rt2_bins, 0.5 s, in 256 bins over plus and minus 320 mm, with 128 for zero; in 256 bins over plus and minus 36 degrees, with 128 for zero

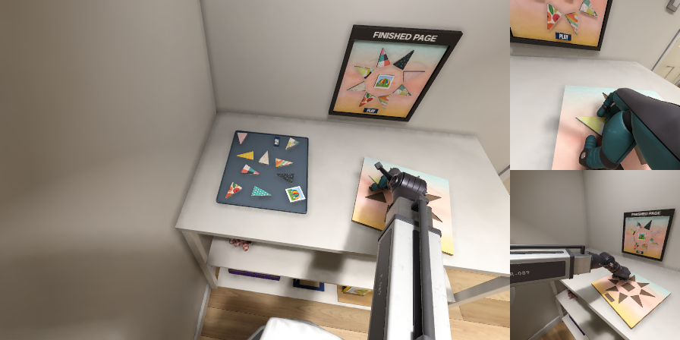R 711 66 12, 14 38 -91, 92 -38 -2, 19, tips 17 21 105, 17 74 105, 6 35 85, -8 31 76, -18 32 68. Base. Camera 20 207 770, 55 29 -78, 48 -88 0

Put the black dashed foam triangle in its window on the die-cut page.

0 123 122 135 128 128 128 204 128 128 128 128 128 128 128 128 129 128 128 129 128 128 129 128 128 128
